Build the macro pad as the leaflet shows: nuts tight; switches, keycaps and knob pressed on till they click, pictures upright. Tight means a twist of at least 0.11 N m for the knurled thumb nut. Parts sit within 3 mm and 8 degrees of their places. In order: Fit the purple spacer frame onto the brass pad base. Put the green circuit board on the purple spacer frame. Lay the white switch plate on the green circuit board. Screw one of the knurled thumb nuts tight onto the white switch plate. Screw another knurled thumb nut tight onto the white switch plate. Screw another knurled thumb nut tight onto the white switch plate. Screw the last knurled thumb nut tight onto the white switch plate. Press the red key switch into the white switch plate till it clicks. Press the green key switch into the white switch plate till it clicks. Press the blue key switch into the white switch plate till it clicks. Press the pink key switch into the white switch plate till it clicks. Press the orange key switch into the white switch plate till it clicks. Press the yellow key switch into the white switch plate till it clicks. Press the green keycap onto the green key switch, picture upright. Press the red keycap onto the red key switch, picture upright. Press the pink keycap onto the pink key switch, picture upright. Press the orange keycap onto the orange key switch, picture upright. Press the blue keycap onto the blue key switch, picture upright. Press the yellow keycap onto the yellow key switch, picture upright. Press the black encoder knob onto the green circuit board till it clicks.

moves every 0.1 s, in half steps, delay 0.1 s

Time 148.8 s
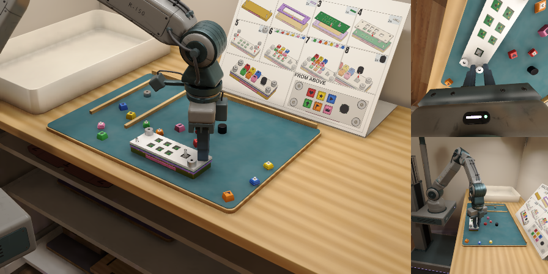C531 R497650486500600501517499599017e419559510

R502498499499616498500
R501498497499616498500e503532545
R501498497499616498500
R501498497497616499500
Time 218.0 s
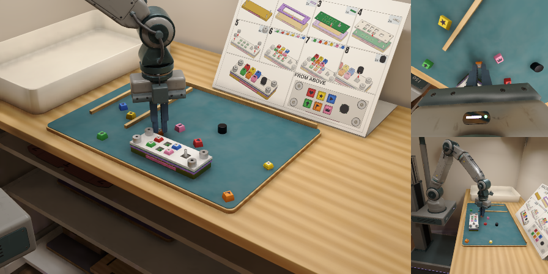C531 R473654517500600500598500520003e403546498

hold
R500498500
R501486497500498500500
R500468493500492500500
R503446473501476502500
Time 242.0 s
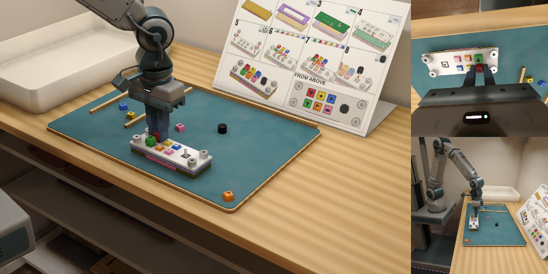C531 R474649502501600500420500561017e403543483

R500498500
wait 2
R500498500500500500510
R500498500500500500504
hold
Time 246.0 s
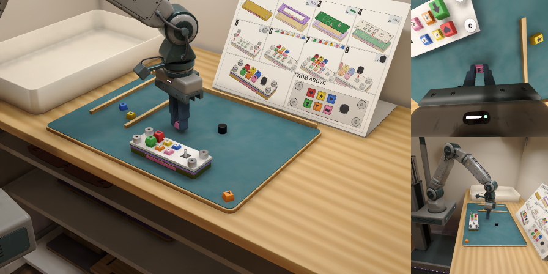C531 R484653522500600500439500579017e414550495

R492448423500588500500
R491468413500602500500
R490488408498606501500
R491496413498604501500
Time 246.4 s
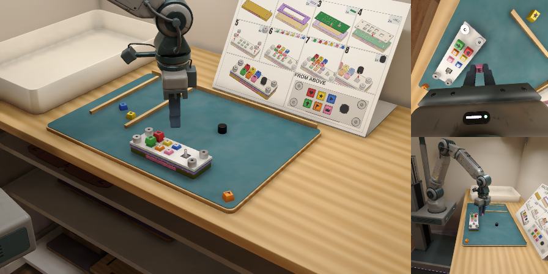C531 R482644507500600501498499600017e407545490

R492500423498590501500
R494502439500572500500
R496506461499546498500
R498510480497524499500
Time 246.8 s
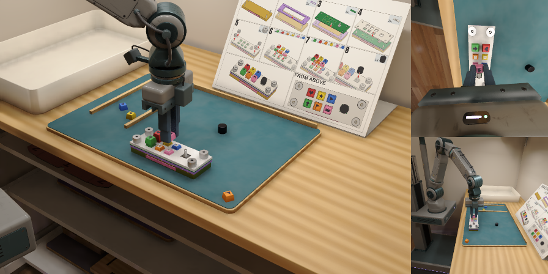C531 R480644492500600501554500584017e404543486

R499508491498510501500
R501506495500506500500
hold
hold
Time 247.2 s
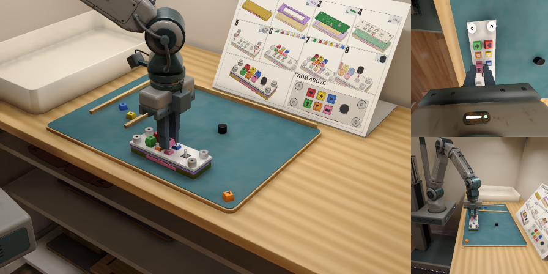C531 R480646490500600500561500579017e404544486

R498500501
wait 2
R500504500
R498508501
R497512499
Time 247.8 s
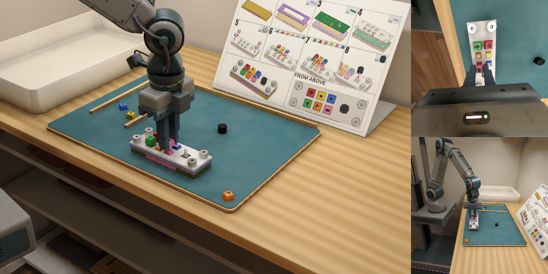C531 R480646490500600500561500580017e404543486

R500512500
R500512500
R500512500
R500512500
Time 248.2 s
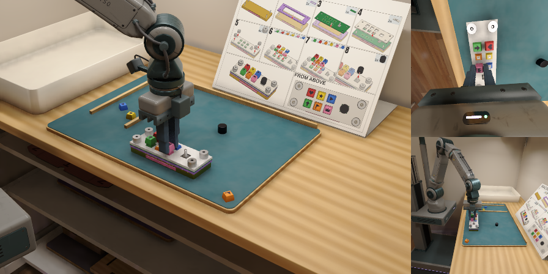C531 R480649490500600500560500580017e405544487

R500514500
R500518500
R500520500
R500512500
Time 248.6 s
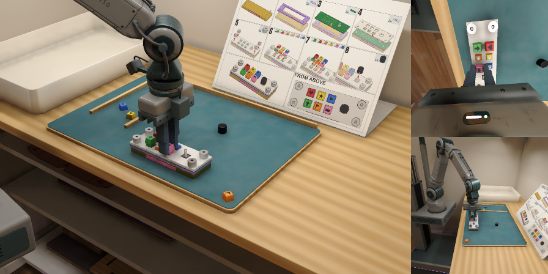C531 R480649490501600500560500580017e405544487

R500506500
R500502500
R500498500
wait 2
R500498500500500500510
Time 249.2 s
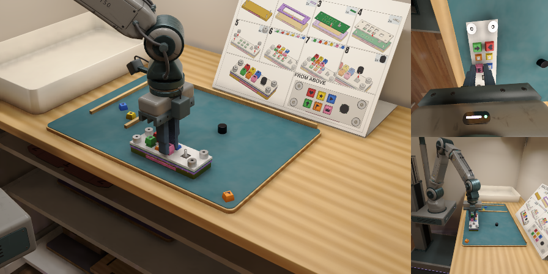C531 R480649490500600500560500580017e405544487

R500498500500500500504
R500496500
R501482502
R504466495500502500500
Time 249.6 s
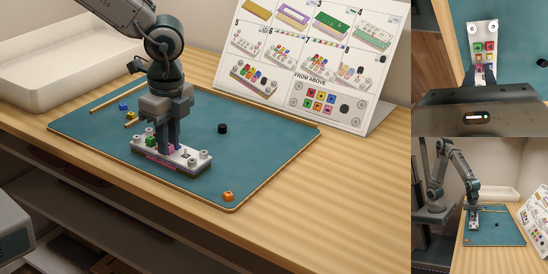C531 R480649490500600500560500580021e405544487

R524456477500512500500
R547458454500522500500
R572474430500534500500
R587492414500544500500
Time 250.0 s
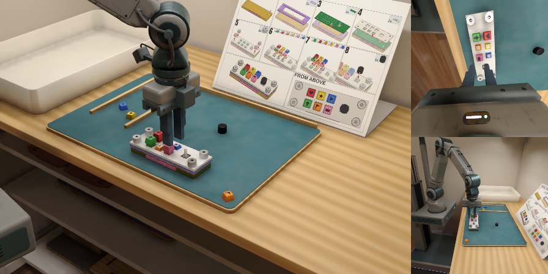C531 R484641486500600500566500575021e405544486

R592508409500548500500
R590520412500546500500
R572538430500536500500
R551550449500526500500
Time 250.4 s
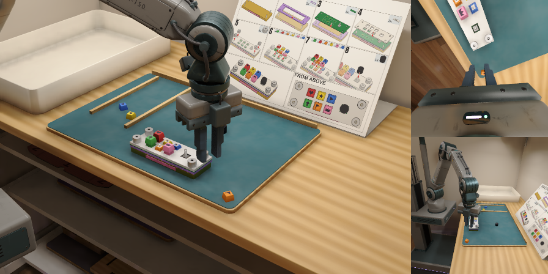C531 R502641468500600500586500551021e421552485

R528544472499514498500
R512528488
R503516498
R500510500500500500500
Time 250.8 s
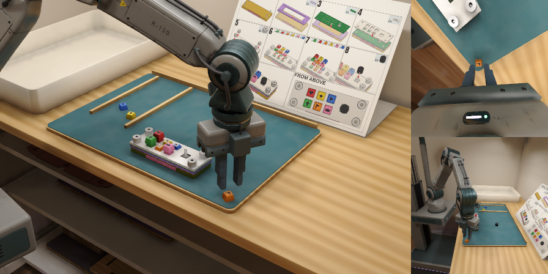C531 R509650461500600500592500539021e431558484

hold
hold
hold
R498514501500500500505
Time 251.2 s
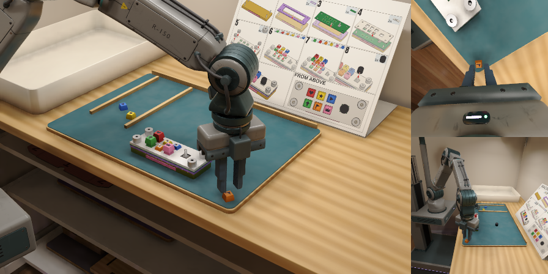C531 R509651461500600500592500539021e431559484

R496526500
R496528500500502500500
R499520498
R500514500
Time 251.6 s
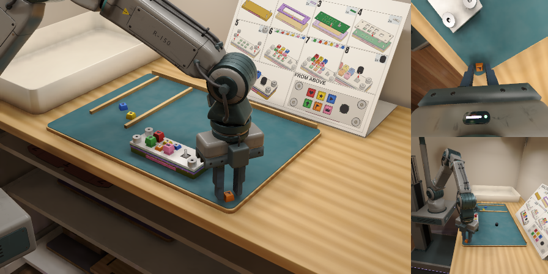C531 R508655461500600500592500539026e432560484

R500510500
hold
hold
R500502500500500500483
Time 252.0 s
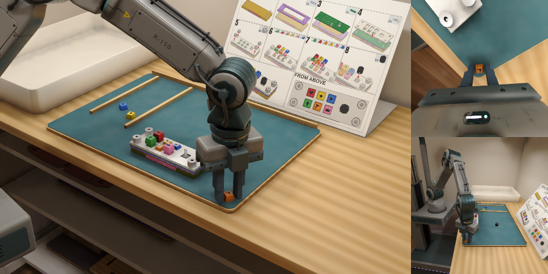C531 R508657461500600500592500539026e433560484

hold
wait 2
R498498501
R497486502500498500500
R492468510500496500500
